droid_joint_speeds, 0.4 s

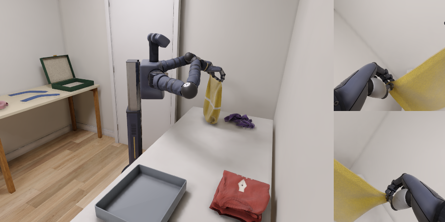R joints 88 60 -59 134 50 -87 64, 512 -201 402, 45 2 -89, 89 5 45, 0, tips 15 46 121, 21 59 126, 5 59 126, -13 52 122, -28 54 110. L joints 100 27 -75 126 44 -104 85, 506 41 401, 45 0 -89, -89 1 -45, 0, tips 16 -45 122, 24 -57 126, 4 -57 125, -13 -51 122, -28 -52 109. Torso joints 707. Base. Camera 60 -1670 742, 5 93 -36, 100 -5 2

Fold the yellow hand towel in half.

[0.25, -0.01, 0.14, -0.14, 0.10, -0.17, -0.09, 1.00, 0.000, 0.000, 0.000, 0.000, 0.000, 0.000, 0.000, 0.000, 0.000, 0.000, 0.000, 0.000, 0.000, 0.000, 0.000, 0.25, -0.20, 0.09, -0.32, 0.06, 0.03, -0.17, 1.00, 0.000, 0.000, 0.000, 0.000, 0.000, 0.000, 0.000, 0.000, 0.000, 0.000, 0.000, 0.000, 0.000, 0.000, 0.000, 0.000, 0.000, 0.000, 0.000]
